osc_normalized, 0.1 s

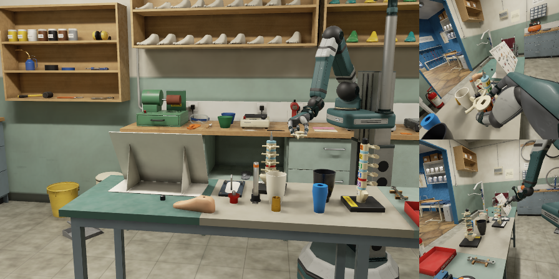R 450 364 248, 9 80 -60, 99 -16 -6, 21, tips 16 20 124, 15 69 126, 7 44 66. Base. Camera 1043 2078 546, -11 -98 -18, -99 11 0

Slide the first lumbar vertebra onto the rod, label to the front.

[0.117, -0.051, 0.089, 0.002, 0.000, -0.059, 0.87, 0.000, 0.000, 0.000, 0.000, 0.000, 0.000, 0.000, 0.000, 0.000, 0.000, 0.000, 0.000]
